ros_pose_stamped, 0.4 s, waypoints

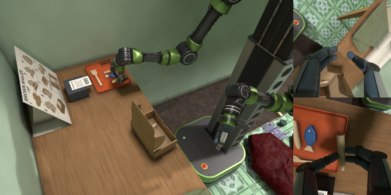R 580 -386 64, 0 -1 -100, -28 96 -1, 11, tips 0 -15 128, 12 14 130, -12 13 130. L 386 256 177, 32 27 -91, 69 58 42, 23, tips 0 21 146, 12 -20 147, -12 -20 147. Base. Camera 915 513 1019, -34 -56 -76, -88 46 5
right_pose: {position: {x: 0.5798, y: -0.3865, z: 0.0636}, orientation: {x: 0.140, y: -0.990, z: 0.003, w: 0.001}}
right_gripper: {position: 0.0109}
right_thumb: {thumb_x: 0.0000, thumb_y: -0.0146, thumb_z: 0.1281}
right_index: {index_x: 0.0115, index_y: 0.0139, index_z: 0.1300}
right_middle: {middle_x: -0.0115, middle_y: 0.0131, middle_z: 0.1301}
left_pose: {position: {x: 0.3861, y: 0.2557, z: 0.1768}, orientation: {x: 0.412, y: 0.885, z: 0.196, w: 0.092}}
left_gripper: {position: 0.0231}
left_thumb: {thumb_x: 0.0000, thumb_y: 0.0206, thumb_z: 0.1457}
left_index: {index_x: 0.0115, index_y: -0.0195, index_z: 0.1468}
left_middle: {middle_x: -0.0115, middle_y: -0.0195, middle_z: 0.1466}
base: {forward: 0.0000, left: 0.0000, turn_left: 0.000}

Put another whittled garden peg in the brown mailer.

right_pose: {position: {x: 0.5241, y: -0.2314, z: 0.0846}, orientation: {x: 0.151, y: -0.988, z: 0.017, w: 0.013}}
right_gripper: {position: 0.0000}
right_thumb: {thumb_x: 0.0000, thumb_y: -0.0105, thumb_z: 0.1262}
right_index: {index_x: 0.0115, index_y: 0.0100, index_z: 0.1282}
right_middle: {middle_x: -0.0115, middle_y: 0.0092, middle_z: 0.1284}
left_pose: {position: {x: 0.3861, y: 0.2560, z: 0.1766}, orientation: {x: 0.412, y: 0.885, z: 0.196, w: 0.092}}
left_gripper: {position: 0.0232}
left_thumb: {thumb_x: 0.0000, thumb_y: 0.0204, thumb_z: 0.1457}
left_index: {index_x: 0.0115, index_y: -0.0202, index_z: 0.1468}
left_middle: {middle_x: -0.0115, middle_y: -0.0201, middle_z: 0.1466}
